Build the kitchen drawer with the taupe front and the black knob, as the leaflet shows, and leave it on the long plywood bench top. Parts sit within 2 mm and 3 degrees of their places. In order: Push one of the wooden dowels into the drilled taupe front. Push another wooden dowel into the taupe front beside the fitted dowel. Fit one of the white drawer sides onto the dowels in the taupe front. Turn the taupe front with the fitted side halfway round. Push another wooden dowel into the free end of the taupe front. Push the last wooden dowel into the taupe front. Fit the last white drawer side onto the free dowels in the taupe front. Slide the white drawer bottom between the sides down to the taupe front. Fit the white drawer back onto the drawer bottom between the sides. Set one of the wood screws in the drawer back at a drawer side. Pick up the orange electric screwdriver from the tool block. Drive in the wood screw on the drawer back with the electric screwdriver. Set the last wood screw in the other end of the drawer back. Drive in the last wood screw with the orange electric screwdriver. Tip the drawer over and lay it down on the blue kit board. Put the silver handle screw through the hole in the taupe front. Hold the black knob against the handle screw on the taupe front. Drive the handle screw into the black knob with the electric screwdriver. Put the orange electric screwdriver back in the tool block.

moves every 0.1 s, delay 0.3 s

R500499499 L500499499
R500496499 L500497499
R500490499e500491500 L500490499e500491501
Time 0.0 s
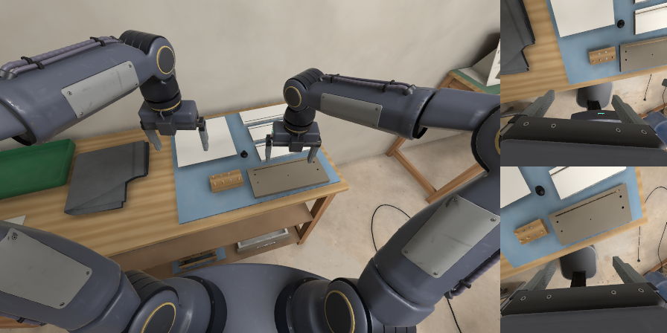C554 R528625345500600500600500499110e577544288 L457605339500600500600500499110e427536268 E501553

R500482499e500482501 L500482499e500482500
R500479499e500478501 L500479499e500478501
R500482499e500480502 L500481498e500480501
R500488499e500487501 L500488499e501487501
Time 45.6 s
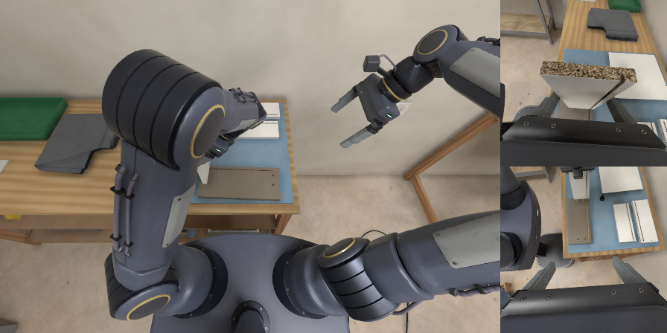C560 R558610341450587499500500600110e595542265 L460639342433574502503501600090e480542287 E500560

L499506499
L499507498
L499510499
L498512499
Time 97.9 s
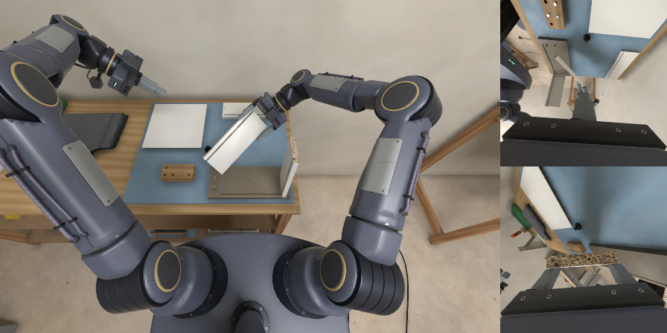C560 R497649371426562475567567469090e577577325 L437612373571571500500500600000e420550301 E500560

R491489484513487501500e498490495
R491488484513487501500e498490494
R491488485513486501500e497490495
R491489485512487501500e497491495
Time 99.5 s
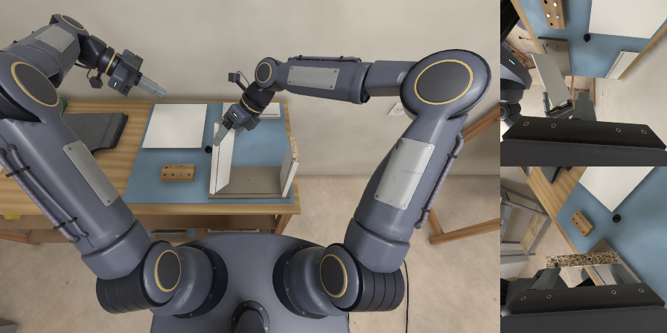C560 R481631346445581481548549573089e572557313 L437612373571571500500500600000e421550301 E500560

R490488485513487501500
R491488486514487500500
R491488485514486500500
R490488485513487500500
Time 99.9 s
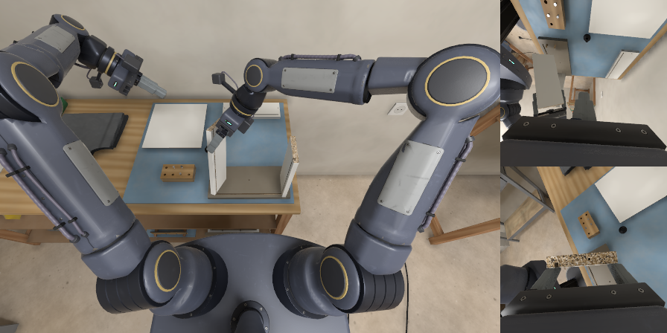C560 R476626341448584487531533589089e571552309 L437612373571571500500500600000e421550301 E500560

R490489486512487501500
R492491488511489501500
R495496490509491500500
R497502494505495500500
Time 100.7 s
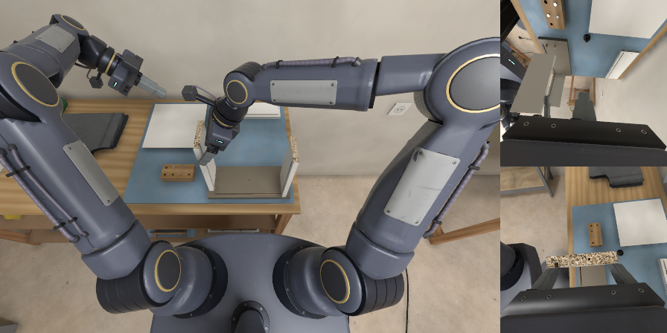C560 R469620331450586499499501600089e568547303 L437612374571571500500500600000e421551301 E500560

R501510499
R501510499
R501509499
R501505499
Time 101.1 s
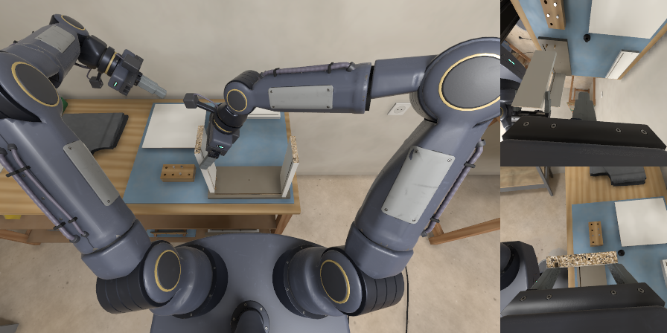C560 R469625331450586499498500600089e567548304 L437612374571571500500500600000e421551301 E500560

hold
hold
hold
hold
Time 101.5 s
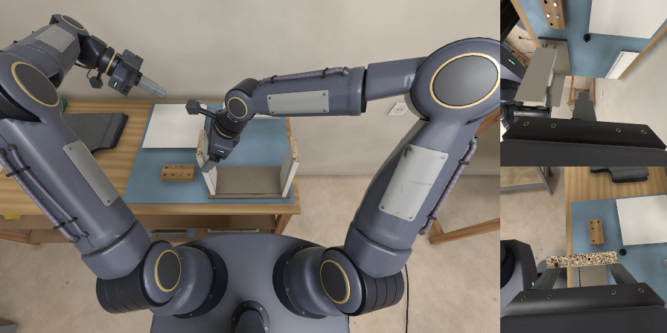C560 R469629331450586499498500600089e566549306 L437612373571571500500500600000e421550301 E500560

R501502499 L513497483500500501500
R501505500501501501500 L526495467500500502500
L532493459500500503500
L530495460
R501500500 L530495461500500502500
R501502500 L530495461500500503500
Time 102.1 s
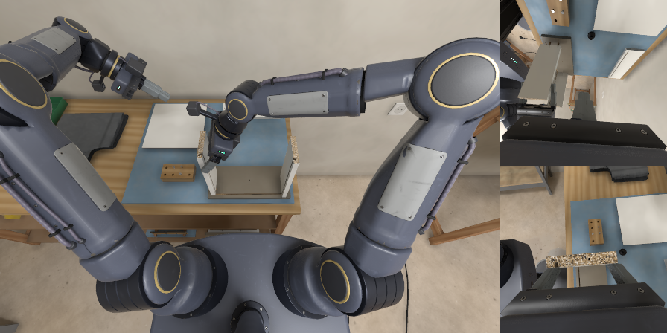C560 R469630331449586500499500600089e566549306 L442612367570572500500500600000e422545294 E500560

R501503499 L530494460500501503500
R501504499 L530495460500501502500
R501505499 L528496463500500502500
R501505499 L526499468500500502500
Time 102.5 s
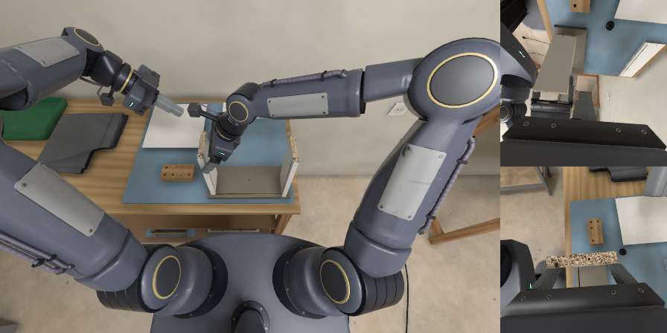C560 R469631331449586500499500600089e566549306 L455610351567574501499500600000e424537278 E500560

R500505499 L519506480
L511513493
L504511499499500500500
hold
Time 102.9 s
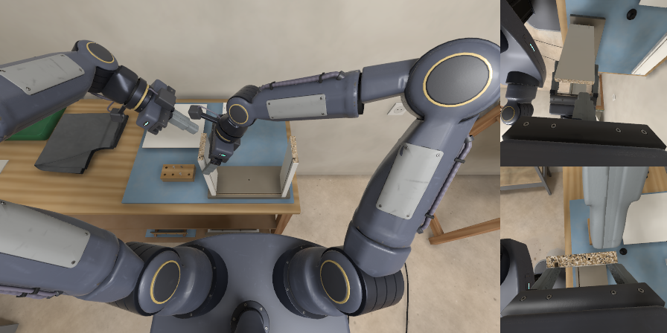C560 R469633332449586500499499600089e566549307 L467609335565576501499499600000e423534263 E500560

L501500499
hold
hold
hold
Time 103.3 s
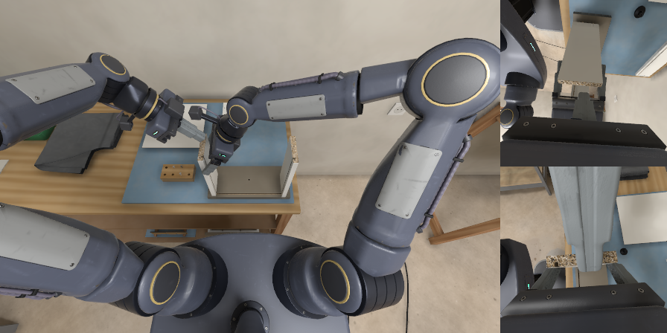C560 R469633332449586500499500600089e565550307 L470613334564577500499500600000e424534263 E500560

L500499500
hold
hold
L500499499
hold
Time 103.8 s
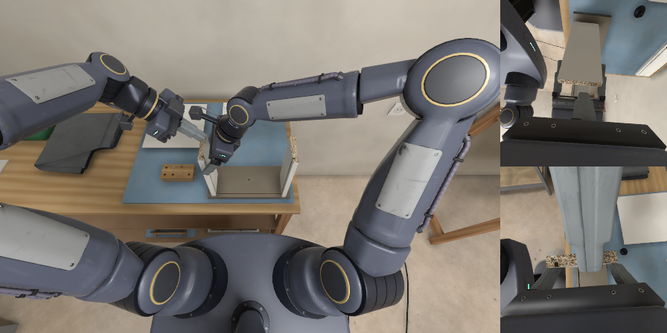C560 R469633332449586500499500600089e565550308 L470612334564577500500500600000e423534263 E500560

hold
L500507499
R501502499 L500515499
R501504499 L500515499
R501507499 L501510499
R501509499 L501507499
R500511499 L500510499
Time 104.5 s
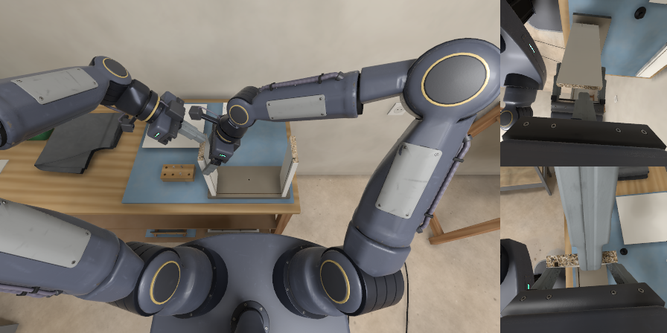C560 R469633332449586500499500600089e566550308 L470615334564577500499500600000e424534265 E500560

R500513499 L500512499
R500513499 L500513499
R501513499 L501513499
R501514499 L501514499
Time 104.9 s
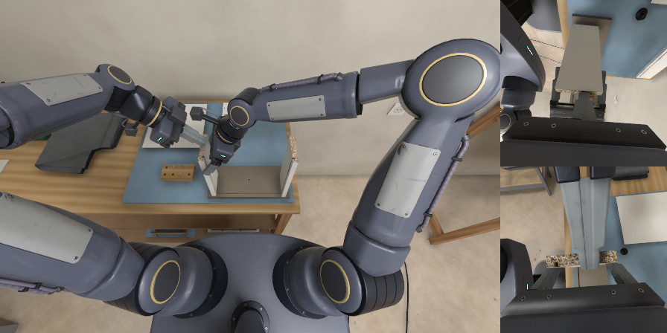C560 R469635332449586500499500600089e565550309 L470618334565576501500500600000e424534267 E500560

R501514499 L501515499
R500515499 L501515499
R500516499 L500516499
R501516499 L501517499
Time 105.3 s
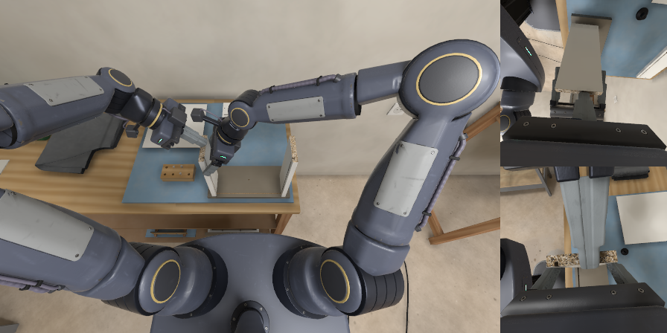C560 R469636332448585500499500600089e565551310 L469620335566576501499499600000e424534268 E500560

hold
R501515499
hold
hold
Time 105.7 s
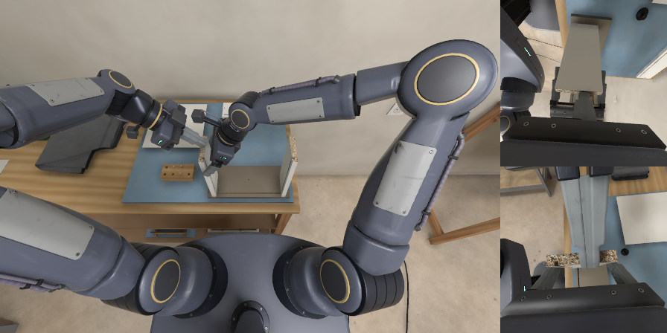C560 R468637333447585500500500600089e565551311 L469620335566575501499499600000e423534269 E500560

hold
R501507499 L501501499
R501501498500500497518 L499487499
R501500498 L493474498
L487468498
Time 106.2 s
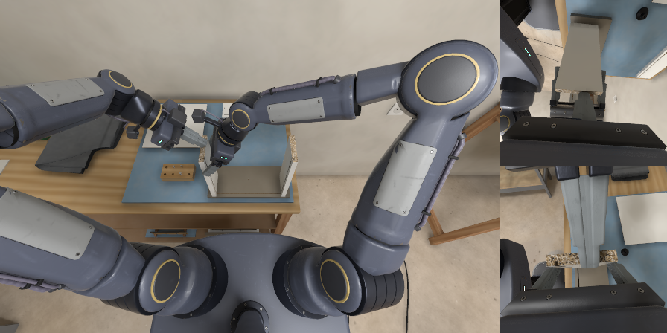C560 R468637333447585500499500600089e565551311 L469620335566575501499499600000e423534269 E500560

L490479498
hold
hold
hold
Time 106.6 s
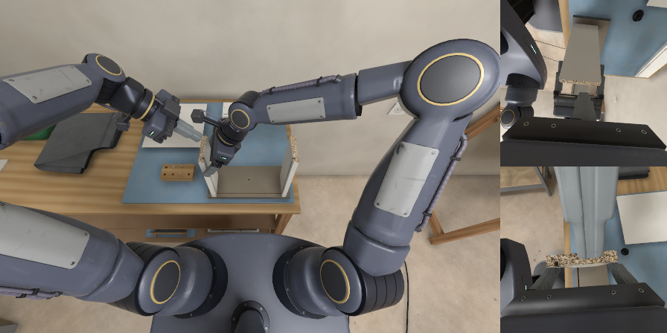C560 R469636332448586500500500600098e565551309 L467611334564576500499500600000e423534263 E500560

hold
hold
hold
hold
R501501499
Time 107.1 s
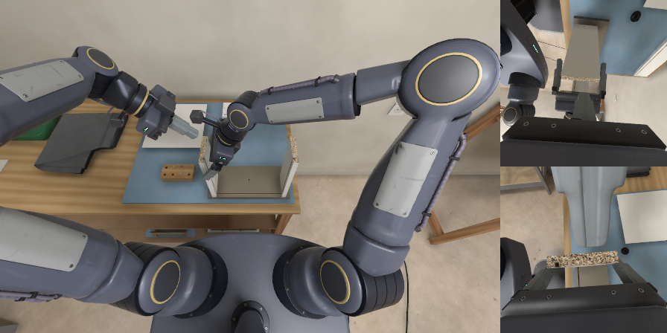C560 R469636331449586500499500600107e565550308 L466610334564577500500500600000e423534262 E500560

L501501499
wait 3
R502491499 L490511507508499501540
R504482499 L479523516516499502540
R504479499 L474527519519498502540
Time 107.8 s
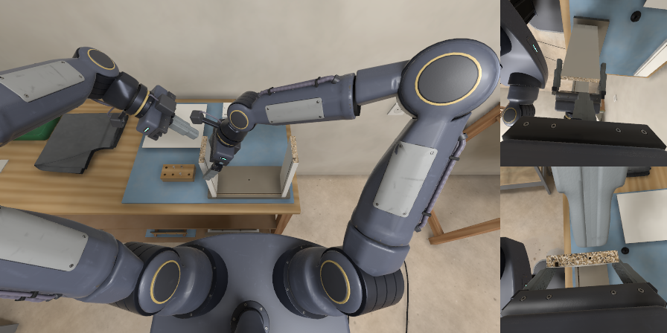C560 R469637331449586500499500600107e565550308 L466610334564577500500500600000e423534262 E500560

R507480500 L474527519520498502540
R523482502 L474527520520498502540
R541484504 L475526520520499503540
R551486505e539497477 L475526520520499503540
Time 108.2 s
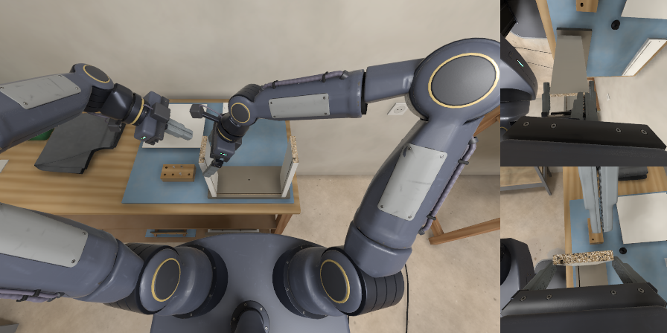C560 R470631331449586500499500600107e567549306 L459618340563576515498482598009e423534262 E500560

R552487504e536498474 L475526519520498503540
R550487504 L474525519520498503540
R550487504 L474525518520498502529
R549486505 L474524519520499502500
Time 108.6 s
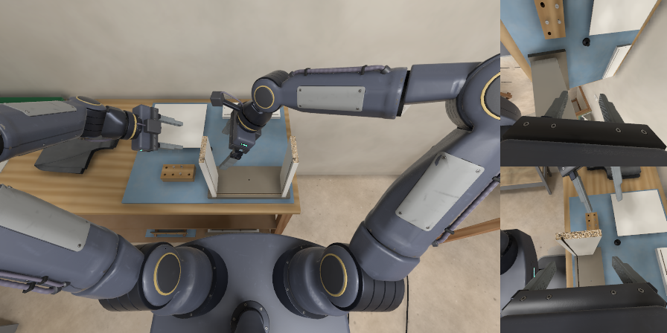C560 R485624333449586500500499600107e579547298 L447630349560570538497454589067e421536269 E500560

R551486506 L474525519520498503500
R551486505 L474524519520498503500
R550486504 L474523518520498503500
R550486505 L473523519520498503500
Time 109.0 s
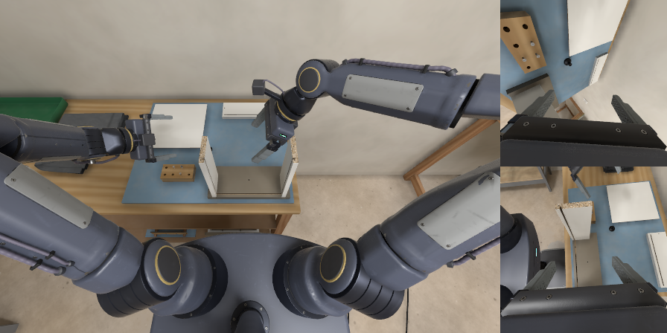C560 R506618336449586500500499600107e590545284 L436641357557558558496431572110e414542280 E500560

R550486506 L474523518520498503500
R550486505 L475523517520498502500
R551486505 L475524516519498502500
R549487505 L483523511514499502500
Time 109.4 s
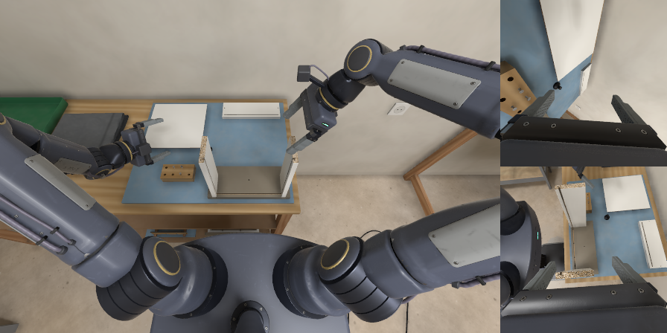C560 R528612338449586500500499600107e593542271 L425651365553541574498413549110e403555293 E500560

R547491505 L491521506508499501500e490531514
R533506502 L497511502
R519520501
R507517500500500499500 L500500499500500501500
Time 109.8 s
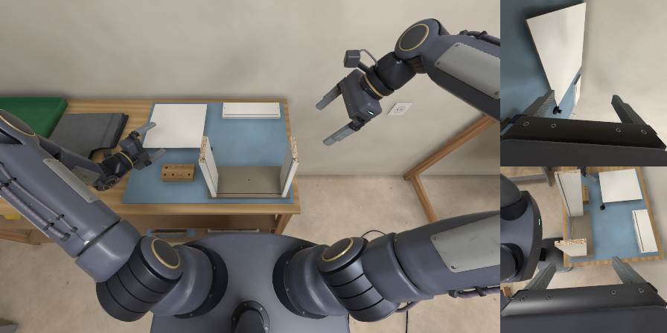C560 R549606341449586500499499600107e593541265 L415662372550522584500403525110e393574301 E500560

hold
hold
hold
hold
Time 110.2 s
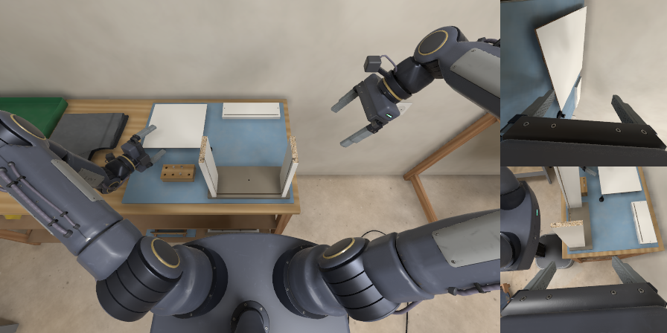C560 R558611342449586500499500600107e595542266 L414665373550520585500403522110e392578303 E500560

hold
hold
L500498499
hold
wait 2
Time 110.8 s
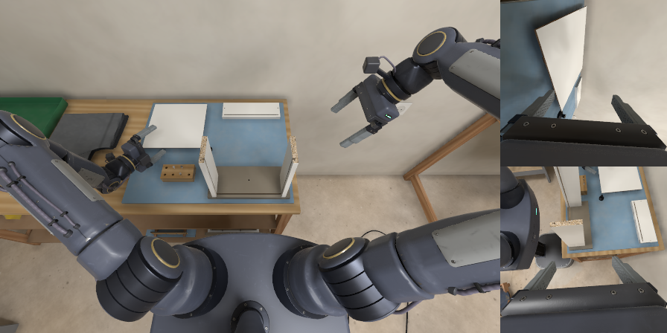C560 R558611342450587500500500600107e595542266 L414665373550520585500403523110e392578303 E500560

L501506503500500499500
L501512507
R500499499 L500512507
L500507506
L500503506
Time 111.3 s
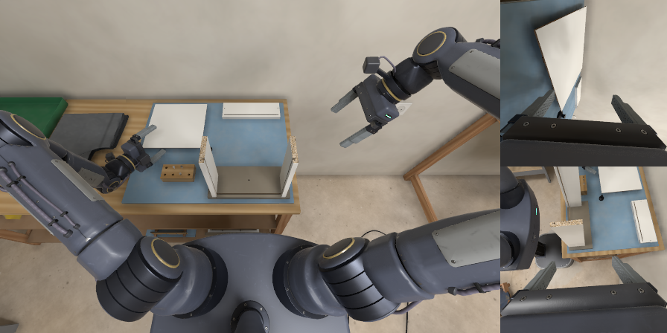C560 R558611342450587500500500600107e595542266 L414666373550520585500403523110e392579304 E500560

L501501506
L501500507
L501499506
L500499503
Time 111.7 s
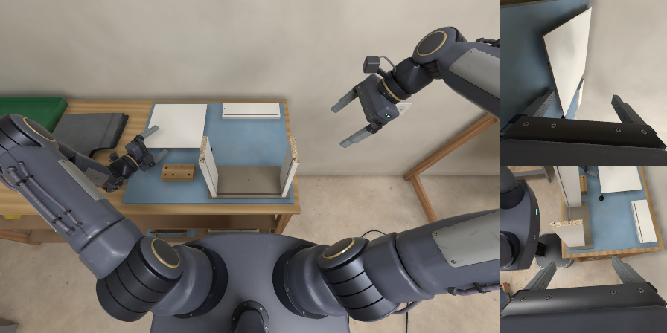C560 R558611342450587500500500600107e595542266 L414670377550519585500403523110e392583306 E500560

hold
hold
L501499499500500500460
L501499499500500500460
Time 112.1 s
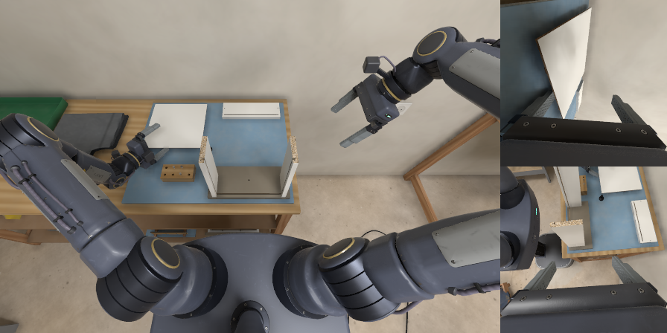C560 R558611342450587500500500600107e595542266 L414670379550520585500403523110e392584307 E500560

L500499499500500500460
hold
hold
L500499500501500500460
L501499500501500500460
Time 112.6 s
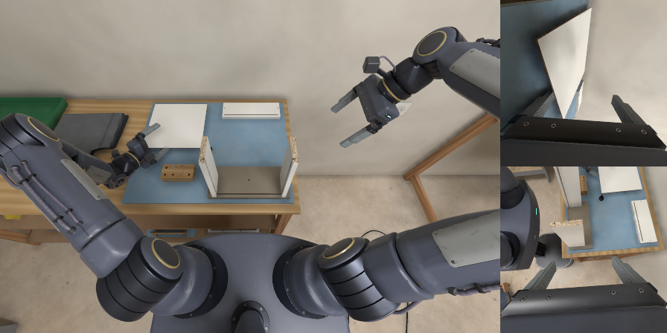C560 R558611342450587500500500600107e595542266 L414670379550520584500403523110e392584307 E500560

L501499499500500500460
L501499499500500500460
L500499499500500500462
hold
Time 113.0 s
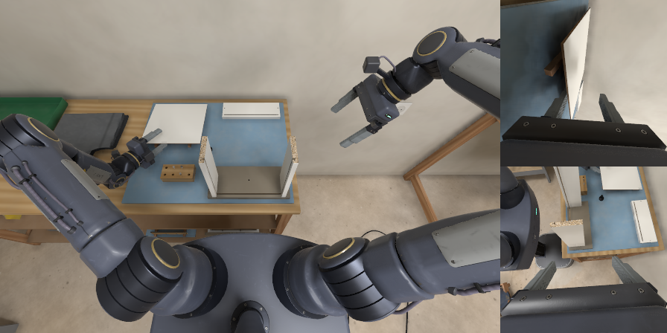C560 R558611342450587500500500600107e595542266 L414670379550519585500403522053e392584307 E500560

hold
hold
hold
hold
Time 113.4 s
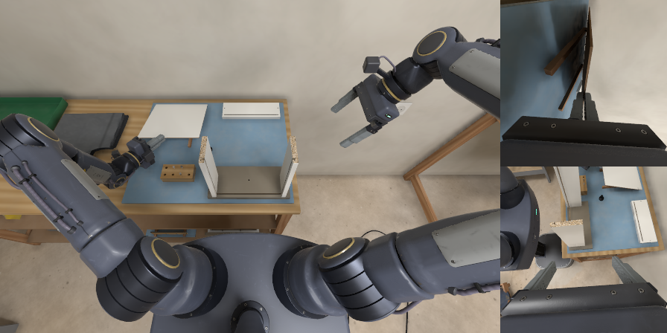C560 R558611342450587500500500600107e595542266 L414670379550519585500403523003e392584307 E500560

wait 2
L501481499497500500500
L502463498493500500500
L504451497488500500500
L506449496486500500500
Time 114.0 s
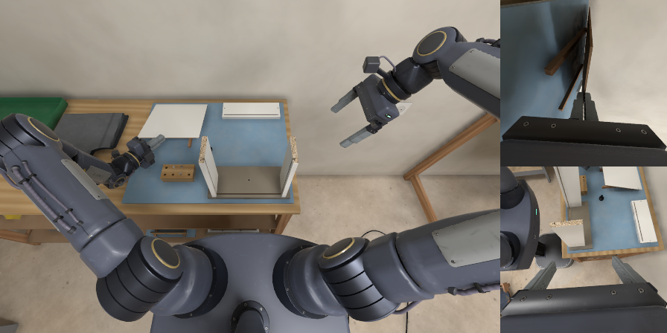C560 R558611342450587500500500600107e595542266 L414670379550520584500403523002e392584307 E500560

L507447497485500500500
L509448496484500500500
L511447495484499500500
L513449494484499500500
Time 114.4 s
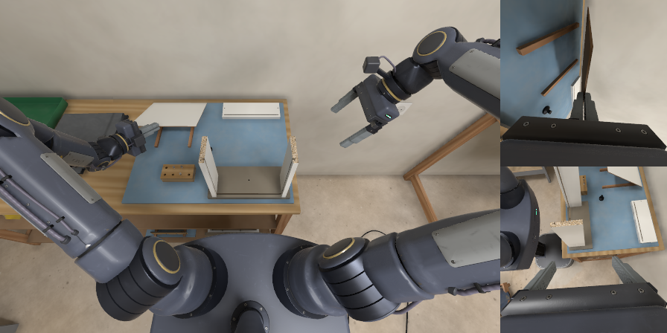C560 R558611342450587500500500600107e595542266 L416650378549536579500409542002e401562299 E500560

L515449493484500500500
L517449492484500500500
L519450491484500499500
L521451491484500499500
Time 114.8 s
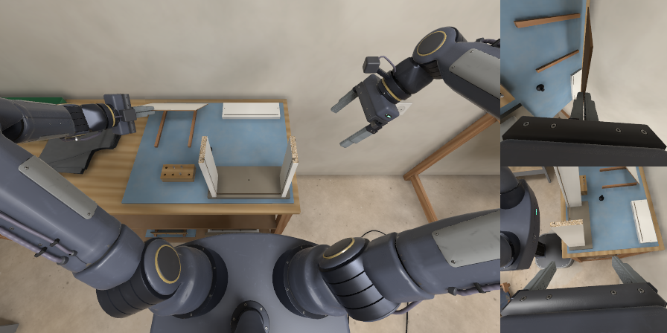C560 R558611342450587500500500600107e595542266 L420628376549556567500423564002e413544285 E500560

L523453490484499500500
L525452488484499500500
L527454487484499500500
L528455487483499499500
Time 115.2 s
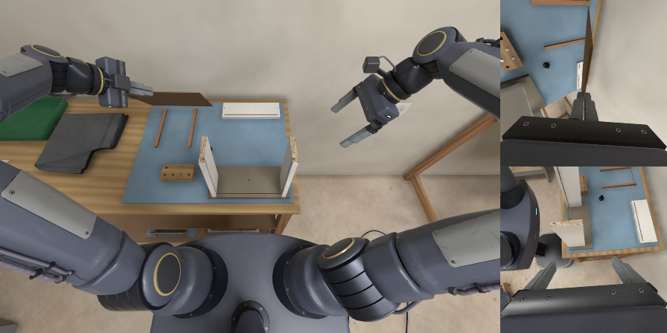C560 R558611342450587500500500600107e595542266 L429607373549571551501441581002e421537274 E500560

L530457486483500499500
L532458485484500500500
L534460483484500500500
L536461482484500499500
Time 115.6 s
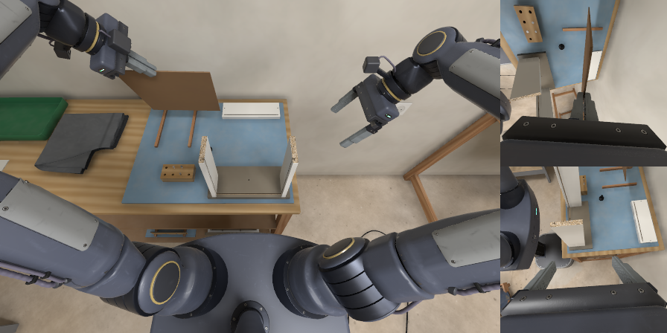C560 R558611342450587500500500600107e595542266 L440587368548582532500464593002e425535271 E500560

L537463481484500499500
L538465479485500500500
L540466478490500500500
L541469477496500499500
